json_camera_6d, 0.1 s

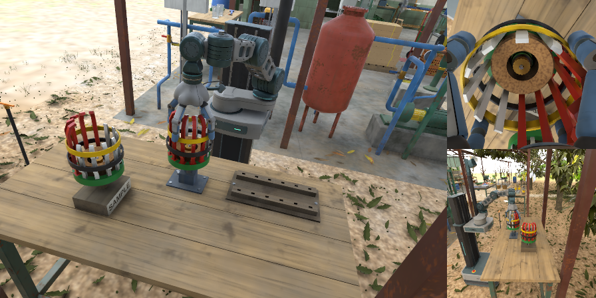R -111 -76 928, -10 82 56, -48 45 -75, 146, tips 0 -82 158, 83 0 159, 0 83 159, -83 0 159. Base. Camera 714, 10 -82 -56
{"arm": {"position": [-0.111, -0.076, 0.928], "rotation": [0.869, 0.347, -0.353, -0.484, 0.449, -0.751], "gripper": 0.146, "thumb": [0.000, -0.082, 0.158], "index": [0.083, 0.000, 0.159], "middle": [0.000, 0.083, 0.159], "ring": [-0.083, 0.000, 0.159]}, "base": [0.000, 0.000, 0.000]}

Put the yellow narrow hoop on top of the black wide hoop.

{"arm": {"position": [-0.112, -0.075, 0.928], "rotation": [0.869, 0.348, -0.352, -0.484, 0.449, -0.751], "gripper": 0.131, "thumb": [0.000, -0.077, 0.159], "index": [0.074, 0.000, 0.161], "middle": [0.000, 0.074, 0.161], "ring": [-0.075, 0.000, 0.161]}, "base": [0.000, 0.000, 0.000]}
